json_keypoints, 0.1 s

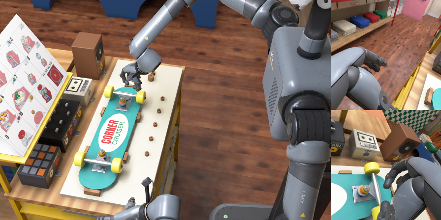R 604 -266 189, 0 0 -100, 66 -75 0, 12, tips 16 26 107, 26 66 109, 6 44 73, -13 40 65. L 589 290 165, 38 -61 -69, -76 -63 14, 96, tips 17 13 122, 29 -106 123, 6 -107 125, -18 -107 121. Camera 410 937 1313, 3 -69 -72, -100 -6 1
{"right": {"points": [603.6, -266.8, 308.5, 593.3, -254.3, 188.6, 614.4, -278.2, 188.5], "thumb": [16.2, 26.4, 107.3], "index": [25.7, 65.6, 109.0], "middle": [5.6, 44.0, 72.7], "ring": [-13.2, 40.4, 64.9]}, "left": {"points": [542.8, 363.0, 248.2, 544.8, 252.9, 173.1, 633.1, 326.4, 157.2], "thumb": [16.9, 12.6, 122.0], "index": [29.1, -106.0, 123.5], "middle": [5.6, -106.9, 124.6], "ring": [-18.0, -107.0, 121.0]}}

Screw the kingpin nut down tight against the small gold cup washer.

{"right": {"points": [592.2, -261.4, 319.4, 576.6, -243.6, 199.5, 606.8, -278.0, 199.2], "thumb": [17.2, 15.4, 108.3], "index": [26.7, 77.6, 109.0], "middle": [5.6, 43.5, 74.6], "ring": [-13.2, 40.6, 66.3]}, "left": {"points": [543.2, 362.7, 248.0, 545.2, 252.7, 172.9, 633.5, 326.2, 157.0]}}
